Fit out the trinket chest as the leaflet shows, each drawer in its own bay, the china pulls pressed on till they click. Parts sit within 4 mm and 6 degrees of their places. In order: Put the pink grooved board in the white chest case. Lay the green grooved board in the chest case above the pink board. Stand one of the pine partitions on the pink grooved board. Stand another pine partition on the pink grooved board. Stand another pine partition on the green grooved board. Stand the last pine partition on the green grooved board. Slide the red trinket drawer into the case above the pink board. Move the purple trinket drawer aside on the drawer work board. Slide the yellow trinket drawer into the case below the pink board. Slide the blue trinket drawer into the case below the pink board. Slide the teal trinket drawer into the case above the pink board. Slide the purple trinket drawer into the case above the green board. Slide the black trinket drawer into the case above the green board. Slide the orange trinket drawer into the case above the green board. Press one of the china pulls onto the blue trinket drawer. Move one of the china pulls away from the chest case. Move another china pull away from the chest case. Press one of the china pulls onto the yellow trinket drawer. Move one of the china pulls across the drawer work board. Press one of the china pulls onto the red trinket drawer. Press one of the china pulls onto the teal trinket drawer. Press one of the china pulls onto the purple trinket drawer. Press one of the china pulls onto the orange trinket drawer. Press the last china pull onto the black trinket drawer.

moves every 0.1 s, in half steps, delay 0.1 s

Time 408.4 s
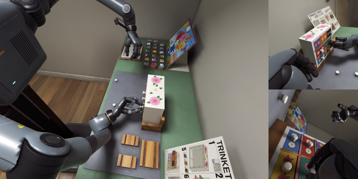C550 R515647342600503492508465593007t517535623i525560625m506558624r486543556e456584268 L501623418472591469427500568025t517474623i525433625m506433624r487460566e420544468

hold
hold
R506500499
R512500497
R515498498
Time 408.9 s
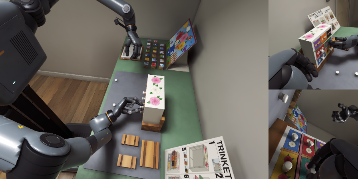C550 R516647341600502492508465593007t517536623i525560625m506558624r486543556e456584268 L501623418472591469427500568025t517474623i525433625m506433624r487460566e420544468

R515498498t503524491i499484494
R520498497t503527488i499482493m500489495
R521500496t504531486i498481492m500488494
R523500495t505532485i498480492m500487494
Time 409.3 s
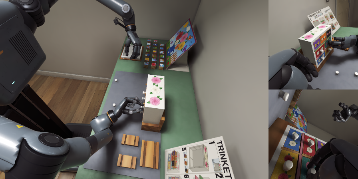C550 R517647342600503493507465593007t516535623i525560625m506558623r486543556e456584268 L500623418472591469427501568025t517474623i525433625m506433624r487460566e419544468

hold
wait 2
R514498496
R506498499
R500498500
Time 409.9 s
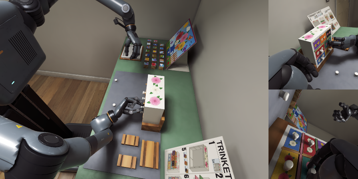C550 R517647341600503493508465593007t516536623i525560625m506558624r486543556e456584268 L500623418472591469427501568025t517474623i525433625m506433624r487460566e420544468

R493498500
R491498501
R491500501t504525489i499483493m500490495
Rt504522492i499485494m500491496
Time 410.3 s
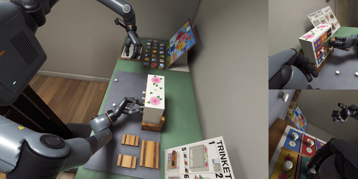C550 R516647342600503492508465593007t516536623i525560625m506558624r486543556e455584267 L501623418472591469427500568025t517474623i525433625m506433624r487460566e420544468

hold
hold
R504500500
R509500499
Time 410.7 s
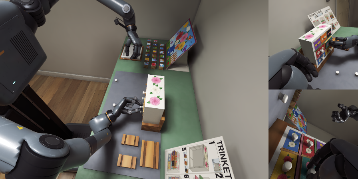C550 R515647342600503492508465593007t517535623i525560625m506558624r486543556e455584267 L501623418472591469427500568025t517474623i525433625m506433624r487460566e420544468

R509498499
hold
R503500498
Rt504526489i499483493m500490495
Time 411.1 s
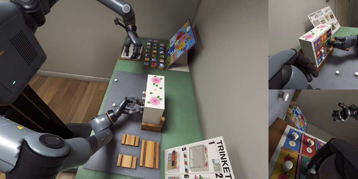C550 R516647342600503492508465593007t517535623i525560625m506558624r486543556e455584267 L501623418472591469427500568025t517474623i525433625m506433624r487460566e420544468

Rt504529487i498481492m500488494
Rt505532484i498480491m500487493
Rt504525490i499484494m500490495
Rt501508497i500495498m500496498
Rt500499500i500501500m500501500
Rt500498500i500501500m500501500
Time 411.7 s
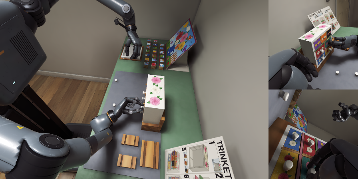C550 R516647341600502492508465593009t517534623i525561625m506559624r486543556e455584267 L501623418472591469427500568025t517474623i525433625m506433624r487460566e420544468

Rt500498500i500501500m500502500
Rt500498500i500502500m500502500
Rt500494500i500505500m500506500r500499502
Rt500494500i501506499m500508500r500499505
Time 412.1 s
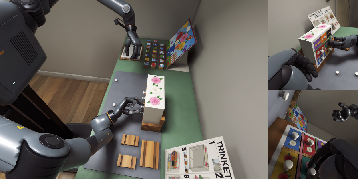C550 R517647341600502492508465593016t517531623i525564625m506562624r486543557e455584267 L501623418472591469427500568025t517474623i525433625m506433624r487460566e420544468

Ri500504499r500499505
Ri500501500m500502501r500499505
Rr500499505
Rr500499504
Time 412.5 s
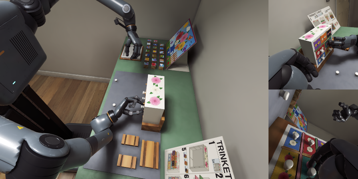C550 R517647341600502492508465593025t516527623i525568625m506568625r487541564e455584267 L501623418472591469427500568025t517474623i525433625m506433624r487460566e420544468

Rr500499503
hold
hold
R483494503498502501500t500497501i500502500m500503500
R468486506499504503500
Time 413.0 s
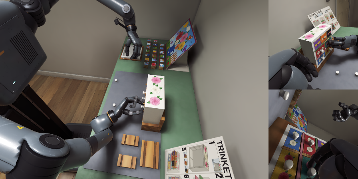C550 R516647341600503492508465593025t516526623i525568625m506567625r487540566e455584267 L501623418472591469427500568025t517474623i525433625m506433624r487460566e420544468

R464468506497512507500t500498500i500502500e502484487
R467448504495522510500e504474483
R476432503491530520500e502470480
R488426503490536530500e503466482
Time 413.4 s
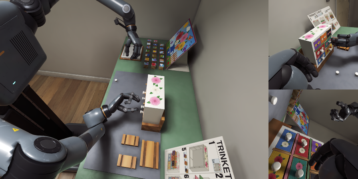C550 R509639342598509480522469593030t516524624i526570625m506570625r487540566e456579263 L501623418472591469427500568025t517474623i525433625m506433624r487460566e419545468

R491438501490538537500e505472492
R491458501489534542500e507480503
R489476502492530547500e506488506
R487492506494524551500e506490506
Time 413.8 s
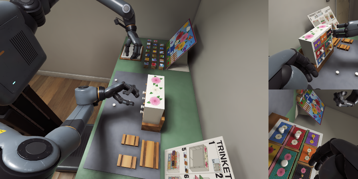C550 R506628342582534454552488585030t516524624i526570625m506570625r487540566e457574262 L501623418472591469427500568025t517474623i525433625m506433624r487460566e420545468

R481508512499516555500e505492509
R478522518504510556500e504494507
R477534524509504556500e503496505
R478540530513498555500e500504504
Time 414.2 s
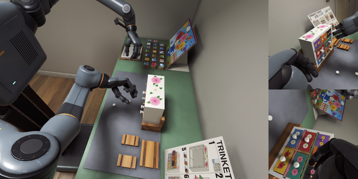C550 R501632345556563447561511579030t516524624i526570625m506570625r487540566e458573264 L501623418472591469427500568025t517474623i525433625m506433624r487460566e419545468

R482546539519494554500
R483552545525490553500
R488558550532486548500
R496560554536484543500
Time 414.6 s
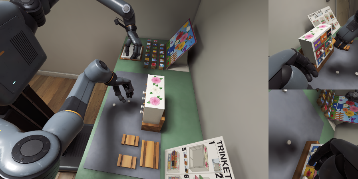C550 R496643354528588462549521585030t516524624i526570625m506570625r487540566e457577265 L501623418472591469427500568025t517474623i525433625m506433624r487460566e420544468

R508564554539486537500
R515568552541486531500
R520564540535488523500
R522550529527492514500
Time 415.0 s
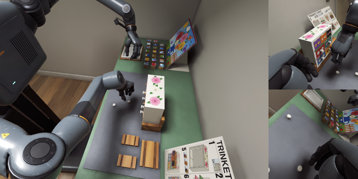C550 R497657367506599490535507594030t516524624i526570625m506570625r487540566e456585268 L501623418472591469427500568025t517474623i525433625m506433624r487460566e419544468

R514530515516496507500
hold
R499502498
R499500498500500500500
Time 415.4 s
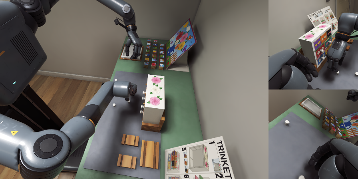C550 R500663370501600500532499595030t516524624i526570625m506570625r487540566e455587270 L501623418472591469427500568025t517474623i525433625m506433624r487460566e420544468

hold
hold
R502518499
R501536497498500501500
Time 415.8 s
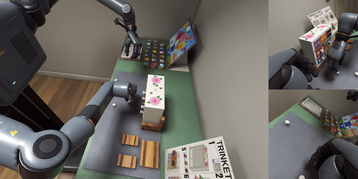C550 R500663370501600501532499595030t516524624i526570625m506570625r487540566e455587271 L501623418472591469427500568025t517474623i525433625m506433624r487460566e420544468

R501544497e498516515
R501544497e497514514
R500536500
R500524500
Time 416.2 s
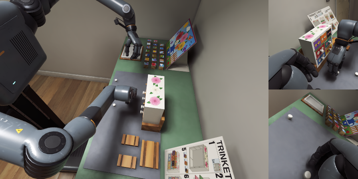C550 R500672370500600500532500595030t516524624i526570625m506570625r487540566e455590274 L501623418472591469427500568025t517474623i525433625m506433624r487460566e420544468

R499512498
R499504498
hold
hold
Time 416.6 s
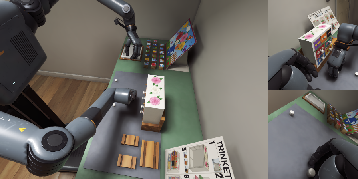C550 R500675370501600500532500595030t516524624i526570625m506570625r487540566e454591274 L501623418472591469427500568025t517474623i525433625m506433624r487460566e420544468

Rt500506500i499494500m500494500
hold
Ri499494500m500494500
Rt500504500i499494500m500494500
Rt500504500i499494500m500494500
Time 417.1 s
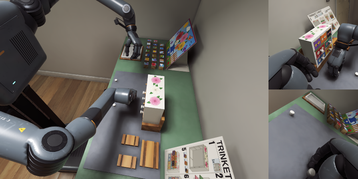C550 R500675370501600500532500595016t516530624i525563625m506563625r487540566e454591274 L501623418472591469427500568025t517474623i525433625m506433624r487460566e420544468

Rt500504500i499494499m500494499
Rt500499500i500498499m500494499
Rt501501500i500498500m500499500
Rt502515496i499492498m500495498r500500499
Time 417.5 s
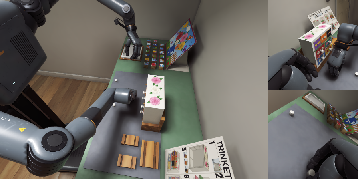C550 R500675370501600500532500595012t516530624i525559625m506557625r487540566e454591274 L501623418472591469427500568025t517474623i525433625m506433624r487460566e420544468

Rt503526491i499487496m500491495r500500497
Rt503527490i499486495m500489494
Ri499485494m500488494r500500497
R500498500r500500497
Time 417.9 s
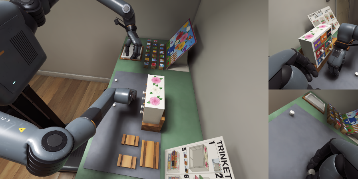C550 R500675370501600500532500595007t516534623i525558625m506557624r487540563e454591274 L501623418472591469427500568025t517474623i525433625m506433624r487460566e420544468

R500492500r500500497
R500484500r500500497
R500476500
R500474500r500501497
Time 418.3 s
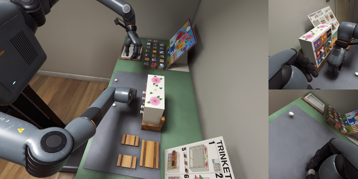C550 R500672370501600500532500595007t516534623i524558625m506557624r487540560e455590273 L501623418472591469427500568025t517474623i525433625m506433624r487460566e420544468

R498476501
R500484500
Rm500489495r500501499
R500498500
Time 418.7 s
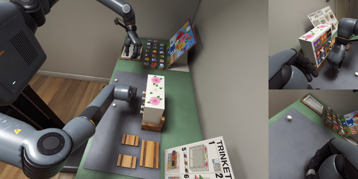C550 R500668370501600500532500595007t516534623i524558625m506557624r487541557e455588272 L501623418472591469427500568025t517474623i525433625m506433624r487460566e420544468

hold
hold
R501480502497498488500
R503460501494496471500
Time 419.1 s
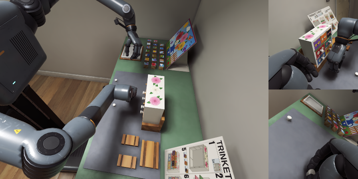C550 R500666370504600499531500595007t516534623i524558625m506557624r487542557e455588271 L501623418472591469427500568025t517474623i525433625m506433624r487460566e420544468

R504444502491496459500
R504438502488498451500t504527489i499484494m500488494r500501499
R504438502487496445500t504530487i499482493m500487493
R508440502488496442500t505533485i498481492m500485492
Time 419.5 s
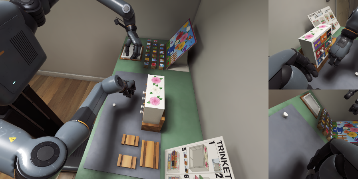C550 R502653370539592491528497596007t516534623i524558625m506557624r486543556e452591267 L501623418472591469427500568025t517474623i525433625m506433624r487460566e420544468

R508448502486496443500t505534484i498480491m500484492e493514500
R508454502485494441500e496512505
R509460504485494441500e495516508
R508468502486496443500e495518510
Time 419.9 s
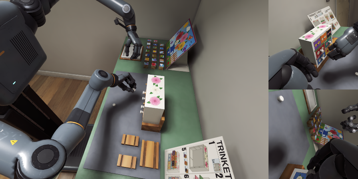C550 R506642370574565484523497597006t516534623i524558625m506557625r486543556e450594267 L501623418472591469427500568025t517474623i525433625m506433624r487460566e419545468

R510472501486496443500e495516510
R511476503486494443500e497512514
R513484502486494443500e498510515
R516490499488496446500t505531486i498481492m500485492e499510517
